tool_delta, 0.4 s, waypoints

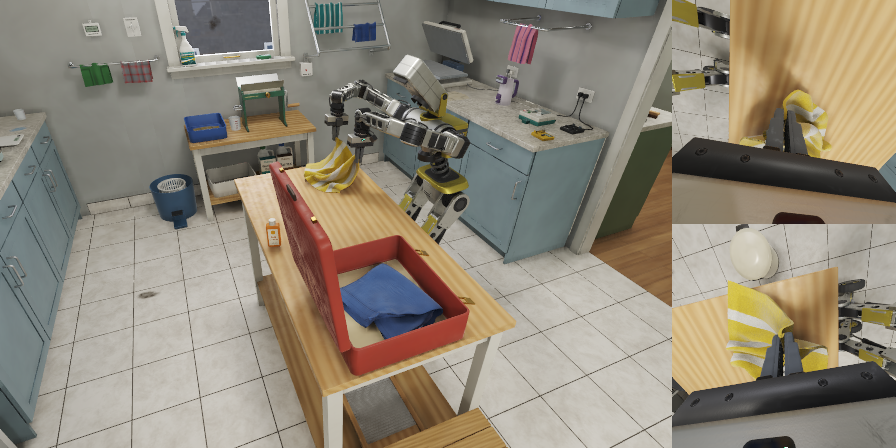R -9 802 1988, -8 100 -3, 92 8 38, 4. L 98 803 1721, -8 100 -3, -92 -9 -38, 4. Base. Camera 1818, 0 56 83, 100 1 0

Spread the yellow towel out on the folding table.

R483469440506500500496 L573529440494501500496 B500500500
